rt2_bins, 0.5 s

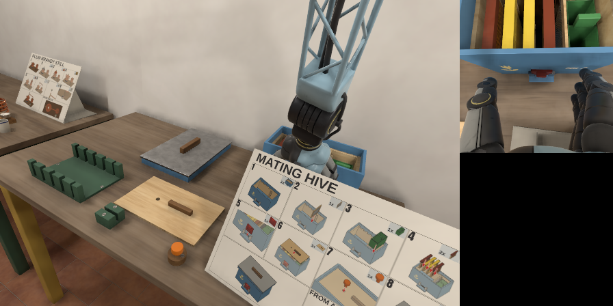R 571 -644 137, 50 -17 -85, -42 -90 -7, 152, tips 0 -92 177, 30 91 178, 0 90 178, -30 90 179. Base. Camera -41 -458 514, 87 3 -49, 10 -99 11

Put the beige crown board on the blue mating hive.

0 119 166 175 113 148 175 44 128 142 128 128 115 128 128 114 128 128 114 129 128 128 128
